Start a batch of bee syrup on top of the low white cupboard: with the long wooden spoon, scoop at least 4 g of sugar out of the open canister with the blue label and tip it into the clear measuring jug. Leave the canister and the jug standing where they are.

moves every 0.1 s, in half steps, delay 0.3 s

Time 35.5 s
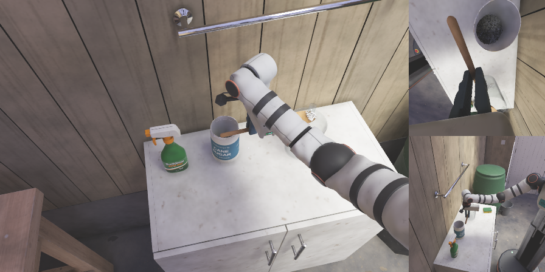C555 R522680381495600497473502596010e555633322

R512462519493512534500
R515458519495514535500
R521458519496514534500
R525460518496512534500
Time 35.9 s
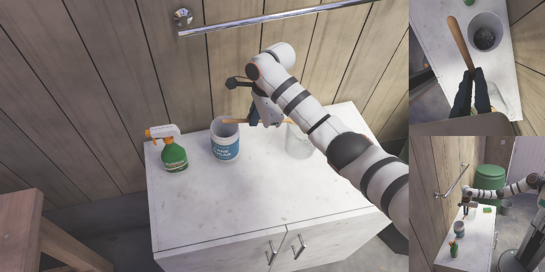C555 R522676385476597494481501598010e564630326

R528462518497512535500
R531464518500516533500
R532466517502518531500
R532470517503520530500
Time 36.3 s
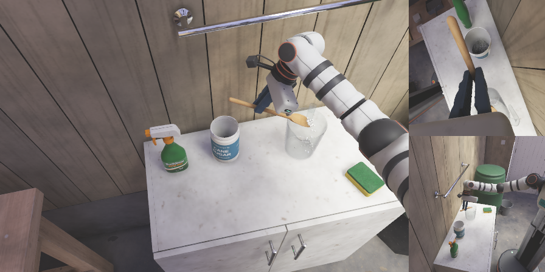C555 R527666390449586494492502600010e579625329

R531474518502520526500
R525480512502516520500
R517486509501512513500
R508492503500506506500
